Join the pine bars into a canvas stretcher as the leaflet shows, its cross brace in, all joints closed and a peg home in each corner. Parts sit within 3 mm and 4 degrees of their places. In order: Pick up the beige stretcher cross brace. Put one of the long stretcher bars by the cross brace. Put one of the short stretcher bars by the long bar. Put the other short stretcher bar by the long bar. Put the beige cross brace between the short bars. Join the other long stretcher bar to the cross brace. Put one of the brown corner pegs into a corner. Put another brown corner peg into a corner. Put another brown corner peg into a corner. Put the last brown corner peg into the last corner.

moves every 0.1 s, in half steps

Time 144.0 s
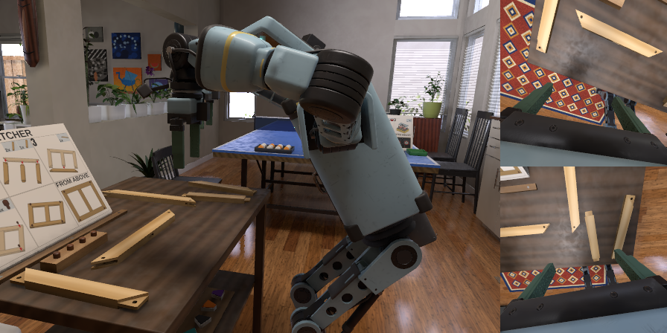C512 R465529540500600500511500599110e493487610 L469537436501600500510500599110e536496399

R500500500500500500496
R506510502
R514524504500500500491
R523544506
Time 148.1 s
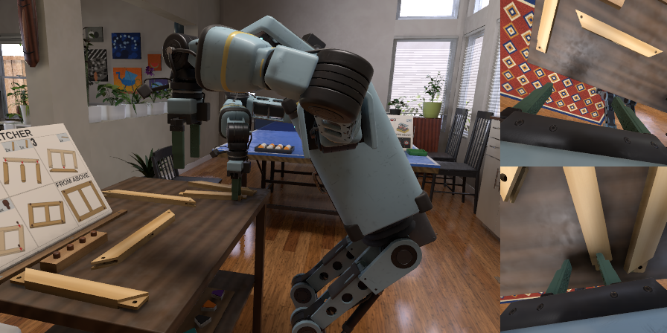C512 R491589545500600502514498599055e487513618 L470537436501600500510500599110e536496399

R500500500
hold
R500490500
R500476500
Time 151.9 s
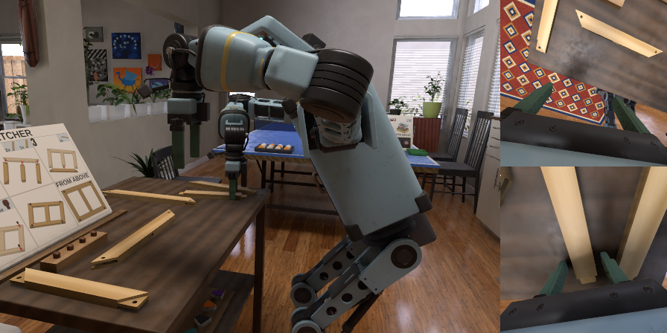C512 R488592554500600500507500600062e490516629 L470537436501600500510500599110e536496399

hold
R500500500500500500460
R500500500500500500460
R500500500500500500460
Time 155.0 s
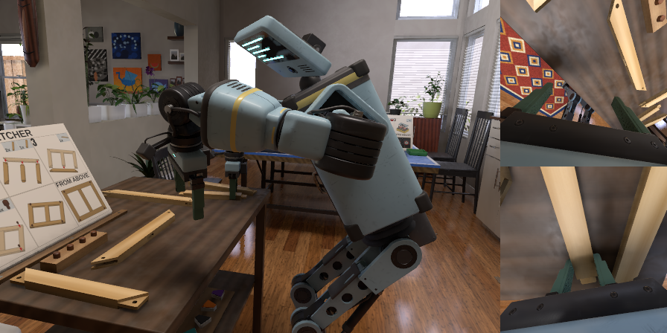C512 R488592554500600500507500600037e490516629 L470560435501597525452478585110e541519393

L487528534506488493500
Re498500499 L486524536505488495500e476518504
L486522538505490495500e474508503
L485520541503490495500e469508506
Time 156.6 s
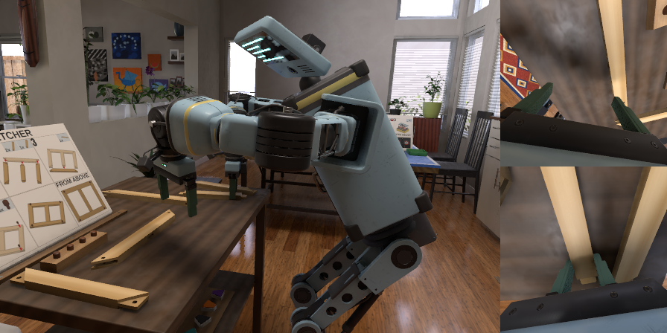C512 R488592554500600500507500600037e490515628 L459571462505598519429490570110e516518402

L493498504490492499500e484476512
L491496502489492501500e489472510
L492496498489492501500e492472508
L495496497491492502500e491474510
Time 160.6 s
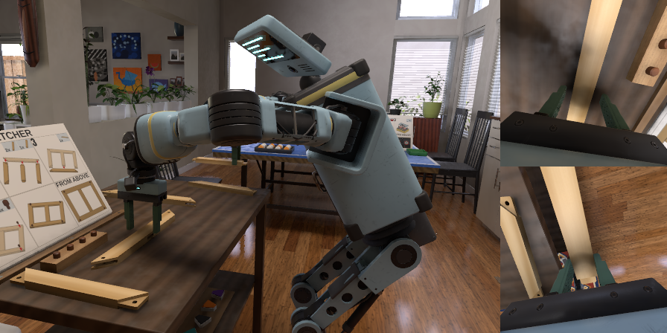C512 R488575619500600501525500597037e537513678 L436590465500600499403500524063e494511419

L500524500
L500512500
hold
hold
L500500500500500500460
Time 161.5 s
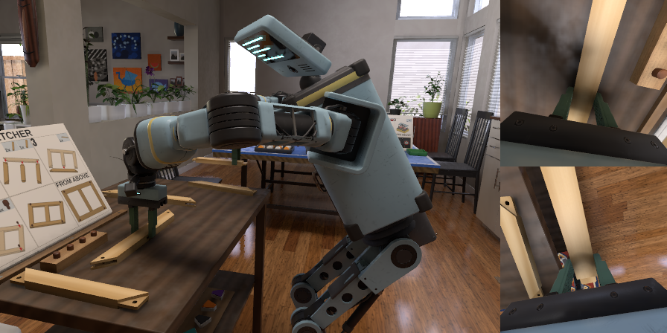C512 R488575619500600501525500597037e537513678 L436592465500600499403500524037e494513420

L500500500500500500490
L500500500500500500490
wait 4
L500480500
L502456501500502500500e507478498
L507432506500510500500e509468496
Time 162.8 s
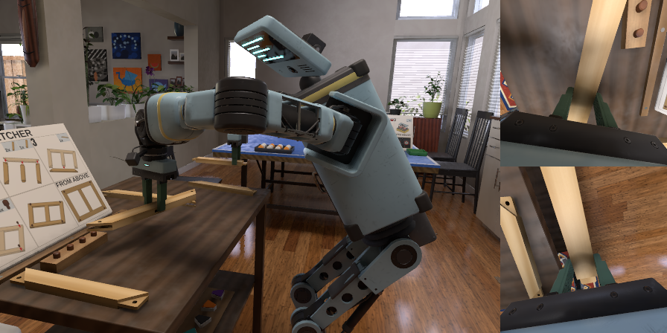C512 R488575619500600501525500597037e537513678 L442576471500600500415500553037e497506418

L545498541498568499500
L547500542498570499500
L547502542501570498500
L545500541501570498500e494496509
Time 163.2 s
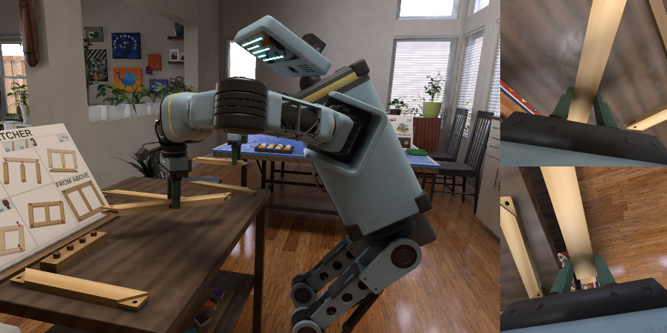C512 R488575619500600501525500597037e537513678 L454576481500600500461500592037e497506418

L545498541500570500500e493492511
L547498542500568500500e494494509
L547500542501568498500e488500515
L547500542498570499500e485500519
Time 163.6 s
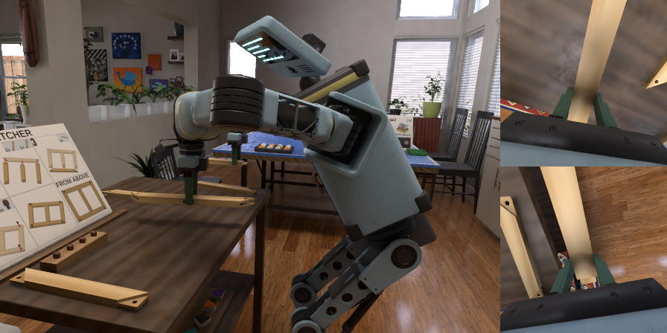C512 R488575619500600501525499597037e537514678 L464575490500600500514500599037e495505420

L547500542498570499500e484494521
L545500541500570500500e484496523
L544500543500568500500e484492521
L547500542501568498500
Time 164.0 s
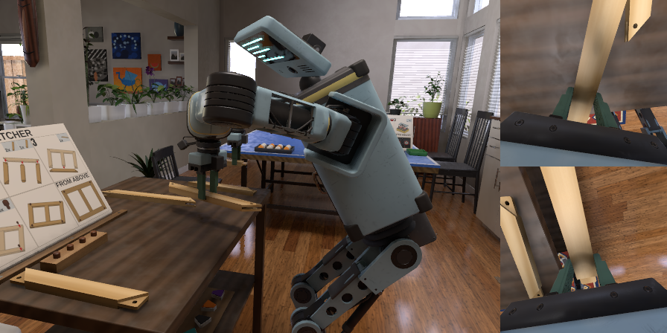C512 R488575619500600501525499597037e537514678 L473576498500600500558500582037e491504425

L547498542501570498500
L545498541500570500500
L545502541500568500500e478494537
L546502543500568500500e477490541
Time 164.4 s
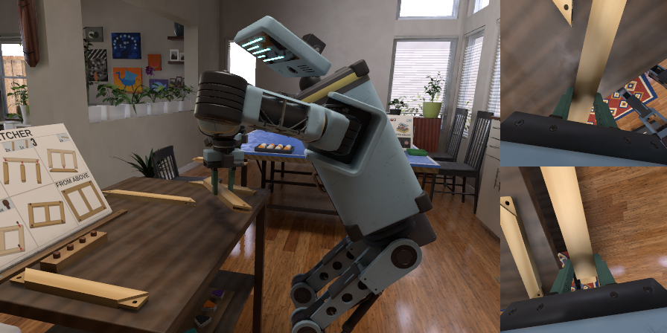C512 R488575619500600501525499597037e537514678 L485575509500600500594500534037e487503432

L547502542500570500500e477494546
L545508541500570500500
L544518539500566500500
L532542529500546500500
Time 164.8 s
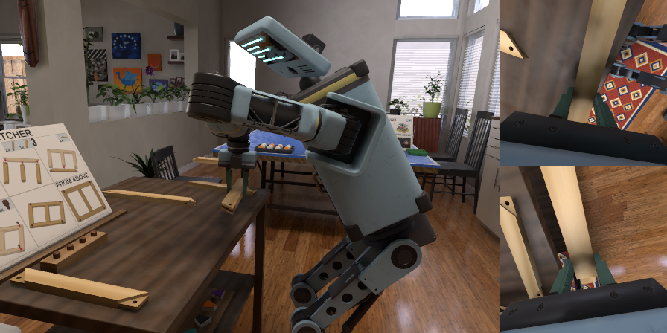C512 R488575619500600501525500597037e537514678 L494579517500600500599500484037e481503443

L518566517500526500500
L507562506500512500500e484534521
L502546501e493522511
L500524500
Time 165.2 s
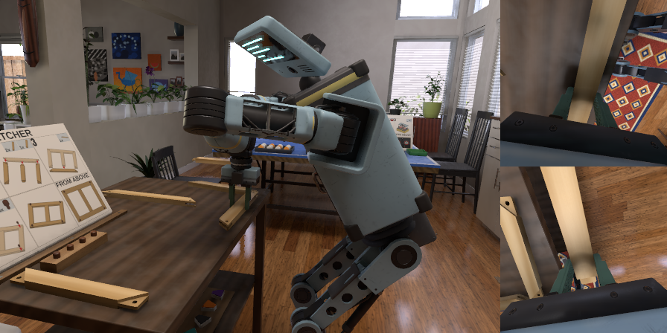C512 R488575619500600501525500597037e537514678 L496591519500600500597500476037e478510448

hold
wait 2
L501502498
L502508492500498500500
L503510490
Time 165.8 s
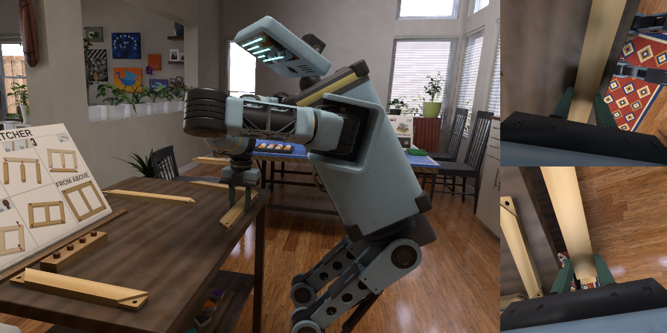C512 R488575619500600501525500597037e537514678 L496591518500600501597500476037e478511447

L502506492498498499500
L503504497
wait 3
L500500500500500500500
hold
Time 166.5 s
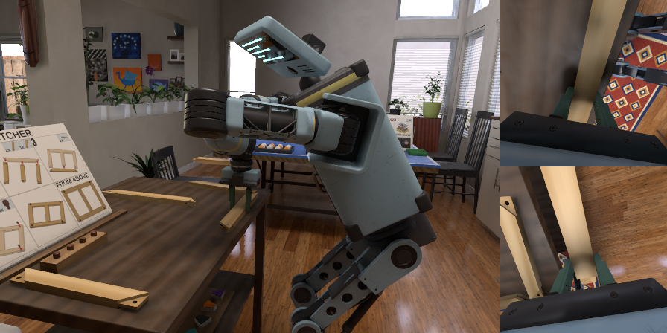C512 R488575619500600501525500597037e537514678 L496591518501600501597500477037e478512446

hold
hold
L500500500500500500513
hold
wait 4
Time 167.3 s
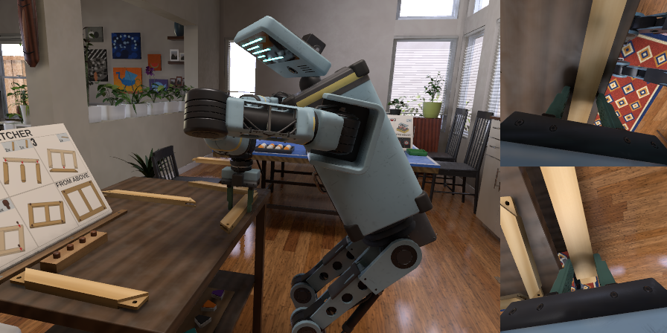C512 R488575619500600501525500597037e537514678 L496591518501600501597500477050e478512446

L501482498
L502460501498498501500
L503438513498490501500
L502428530500480500503
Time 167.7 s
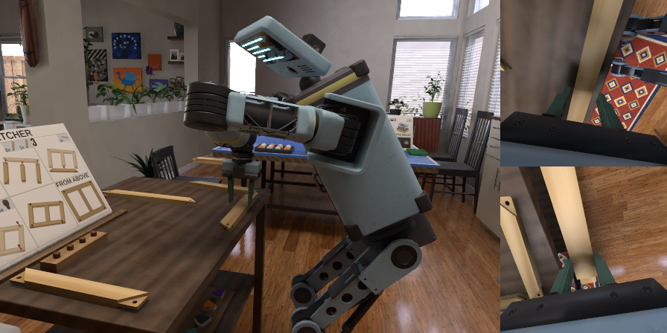C512 R488575619500600501525499597037e537514678 L497583519500600500598500480050e479507447

L501448556501460498500e492462554
L501476581501440498504e483474587
L500494593500432500500e482486599
L500500593500430500500e488492598
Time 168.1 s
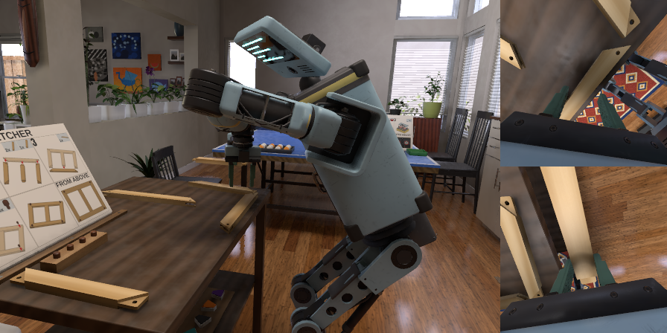C512 R488575619500600501525499597037e537514678 L497576535500600500598500521055e476501463

L500500591502430501500
L500500591501432502505
L502500592502430501500
L500502591502430501500
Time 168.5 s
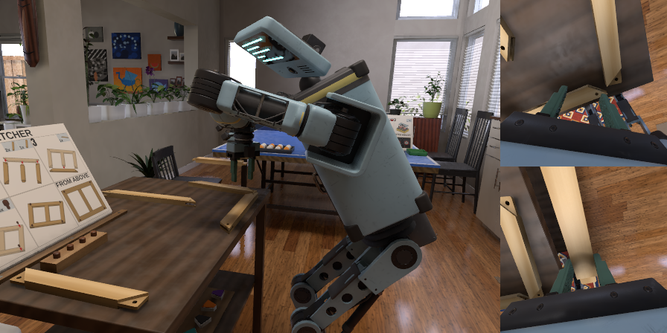C512 R488575619500600501525499597037e537514678 L497576555500600499573501568060e475500484

L500510587502436501500e515504585
L500518577502444501500e517502575
L500528548502464501500e510514548
L499534518502484501500e501518519
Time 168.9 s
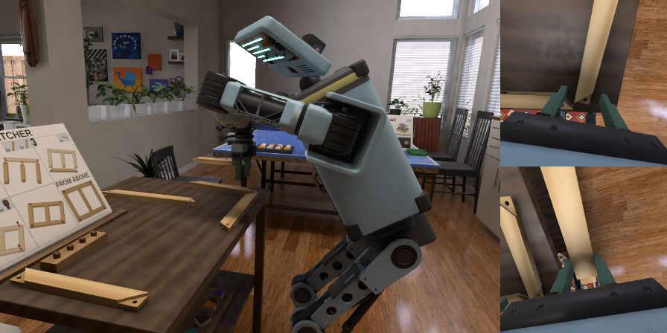C512 R488575619500600501525500597037e537514678 L497580571500600499541501591060e478502500

L499524502e498514506
hold
L500500500
hold
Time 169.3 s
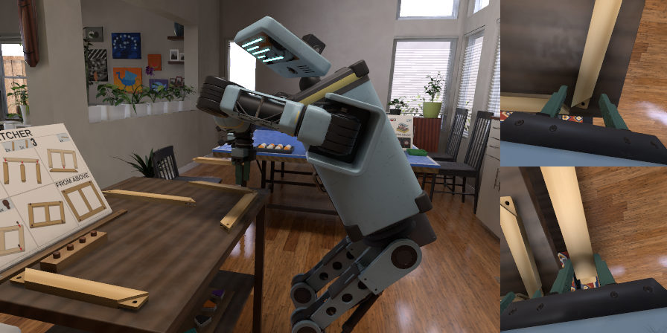C512 R488575619500600501525500597037e537514678 L497583571500600499539501592060e478504501

L500502500
L500512500
L499522502
L499528502500502500500
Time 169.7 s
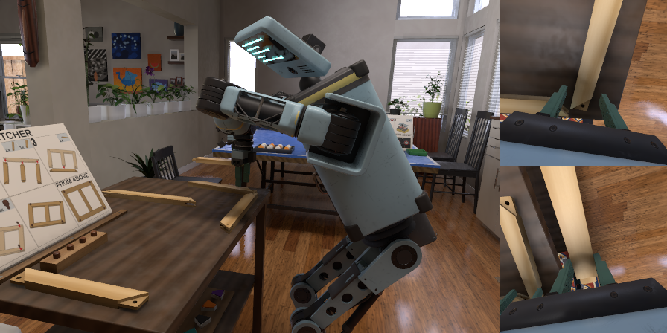C512 R488575619500600501525500597037e537514678 L496585572500600500539501592060e478505501

L499532502
L499528502
L500520500
L500512500
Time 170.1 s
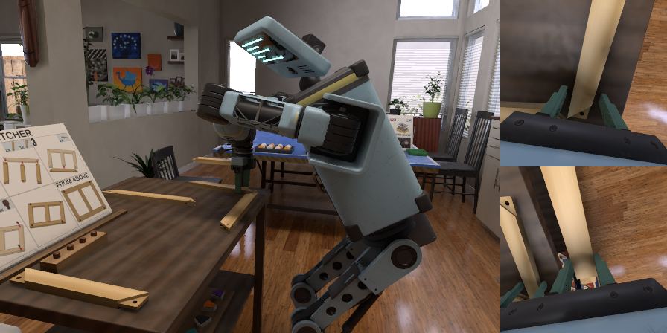C512 R488575619500600501525500597037e537514678 L496592572500600500540500592060e478509503

hold
hold
hold
L500500500500500500460
L500500500500500500460
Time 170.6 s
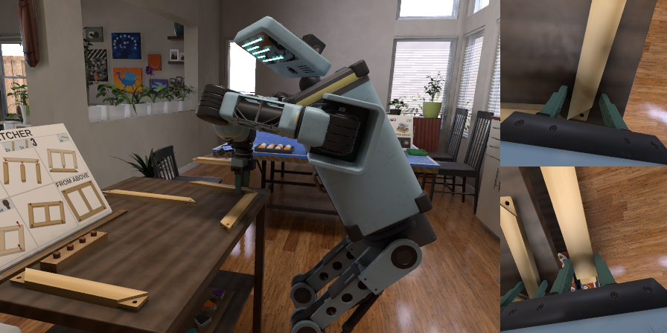C512 R488575619500600501525500597037e537514678 L496592572500600500540500592058e478509503

L500500500500500500460
L500500500500500500460
L500500500500500500490
L500500500500500500490
L500500500500500500490
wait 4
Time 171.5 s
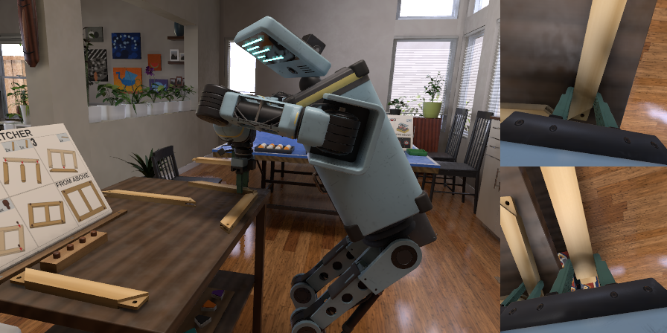C512 R488575619500600501525500597037e537514678 L496592572500600500540500592037e478509503

L500482500
L501460498
L498438491e503458482
L494428478500498500500
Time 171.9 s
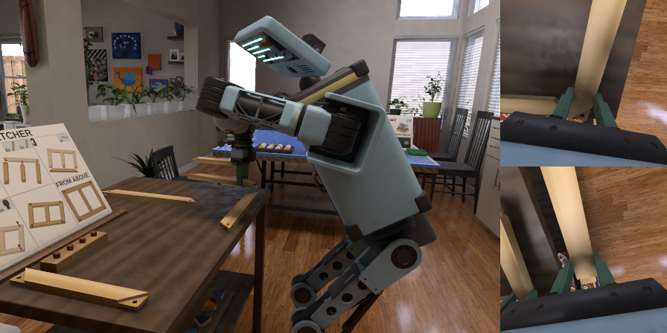C512 R488575619500600501525500597037e537514678 L496582571500600500539500592037e478504501

L482442445500496500500
L469468413500496500500
L464486393500494500500e488482389
L462496386500494500500e496486383
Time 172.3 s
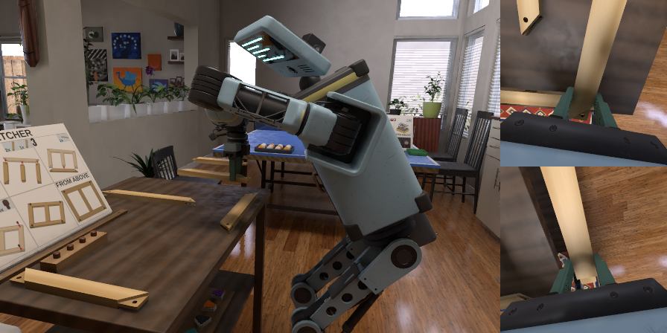C512 R488575619500600500525500597037e537514678 L490575551500600500536500593037e476498482

L462498386500494500500e503496381
L462500386498494499500e511498381
L462500386498494499500e521500383
L462500386500492500500e531506386
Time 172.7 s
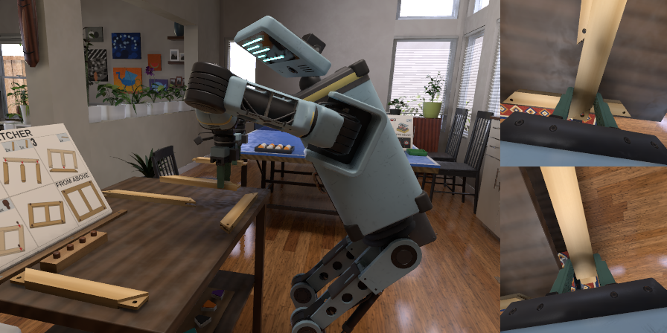C512 R488575619500600500525500597037e537514678 L481575526501600500531499595037e478498455

L460500386499492502500e539510384
L462500386498494501500e545514392
L462500386498494499500e554512399
L462502388500494500500e558518408
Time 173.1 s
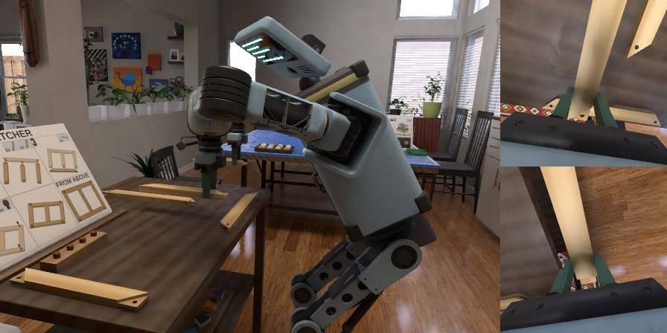C512 R488575619500600500525500597037e537514678 L473576501501600501526499596037e489501430

L466512396499494502500e557522420
L470528409498494501500
L479548440
L489562472
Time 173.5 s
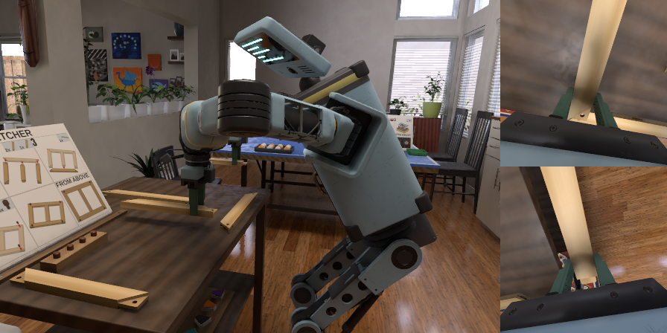C512 R488575619500600501525500597037e537514678 L468582484500600500523500597037e498507416

L494558490
L498540499
L499520502
hold
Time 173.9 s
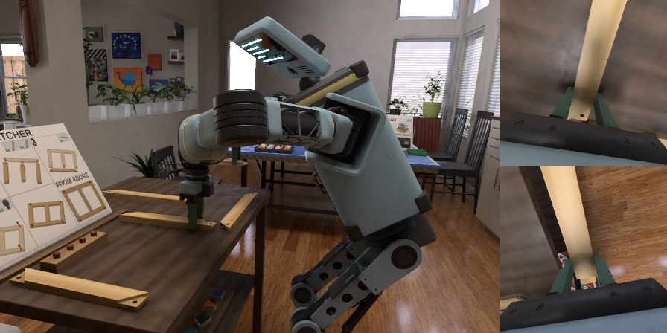C512 R488575619500600501525500597037e537514678 L467591483500600500523500597037e497511417

L500500500
hold
L502500501
L503504505502498501500
L503506505
L505506503
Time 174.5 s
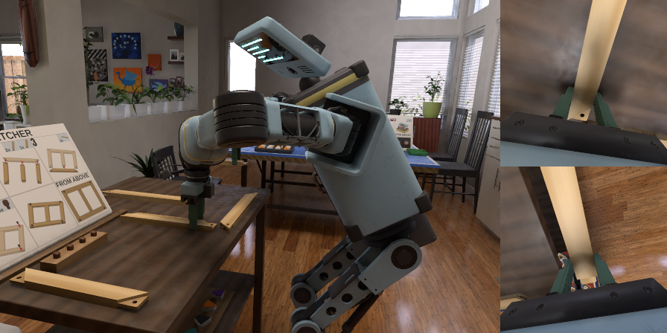C512 R488575619500600501525500597037e537514678 L468592484500600501523500597037e497512417

L510504501
L519504497
L527504493500500500500
L534504490
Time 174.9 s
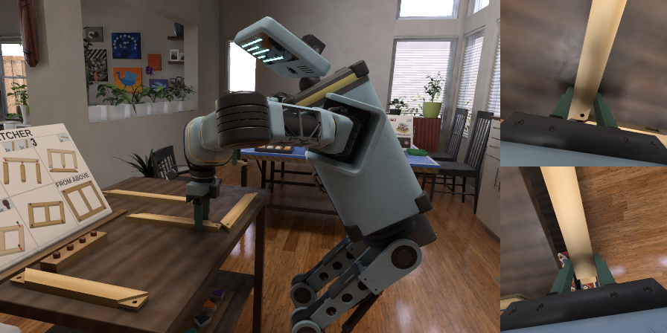C512 R488575619500600501525500597037e537514678 L472592483500600500523500597037e498512415

L537504493
L531504494
L522502496
L515502498
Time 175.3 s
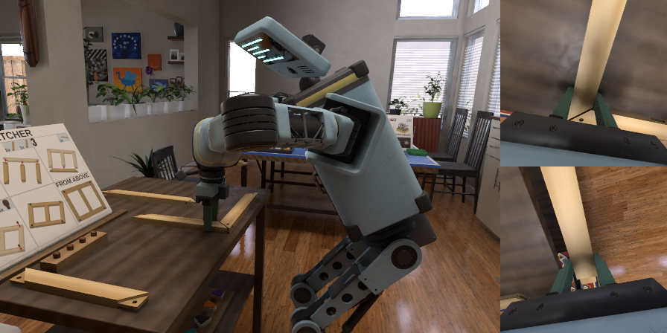C512 R488575619500600501525500597037e537514678 L478592482500600500523500597037e501513413

L511504499
hold
L504502499
hold
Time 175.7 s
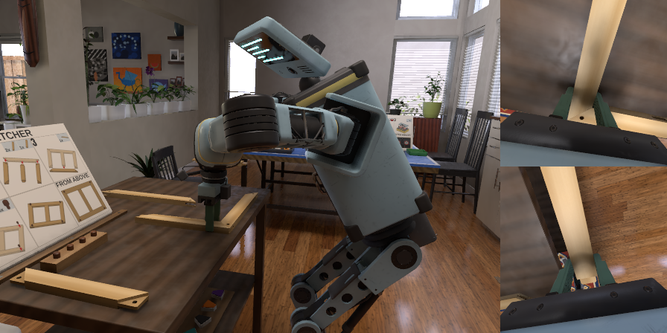C512 R488575619500600501525500597037e537514678 L479592482500600500523500597037e502513412

hold
hold
L502502501500500500513
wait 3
L500502500
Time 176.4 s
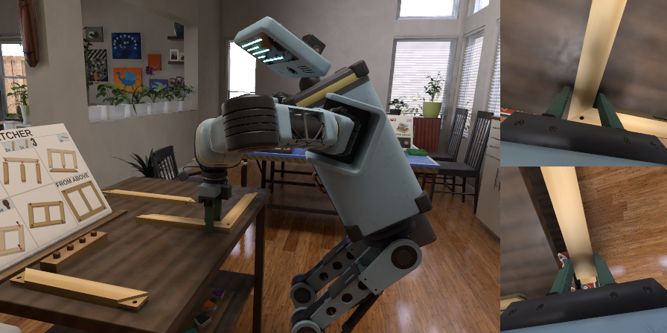C512 R488575619500600501525500597037e537514678 L479592482500600500523500597050e502513412

hold
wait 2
L500480500
L499458498
L494438490
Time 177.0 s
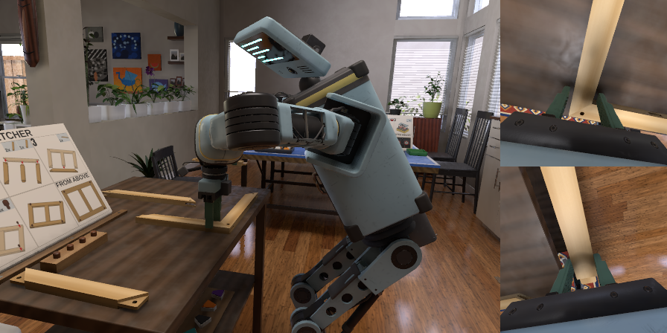C512 R488575619500600501525500597037e537514678 L479589482500600500523500597050e503512411

L487428480
L463442451
L443468420499500498503e544500468
L432488405e541504472
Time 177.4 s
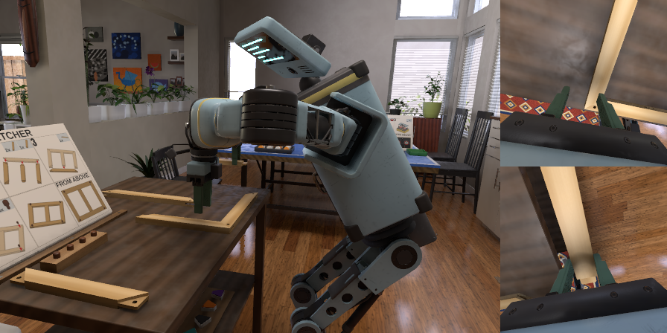C512 R488575619500600500525500597037e537514678 L471576472500600500523500597053e511510406

L429496400500502500500
L432500397
L439500395498502499504
L447502389
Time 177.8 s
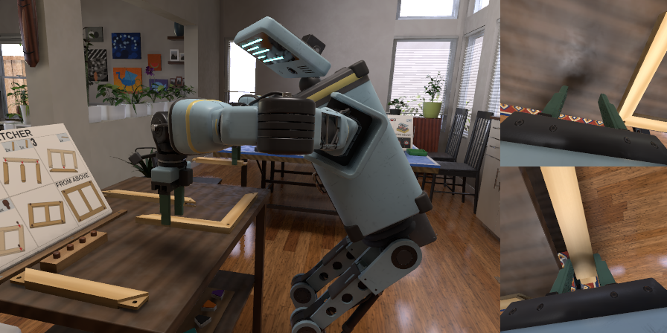C512 R488575619500600501525500597037e537514678 L458575452500600501524499597057e517513402

L454502384
L466502381e522508489
L474500379498502501503e523502490
L481500377
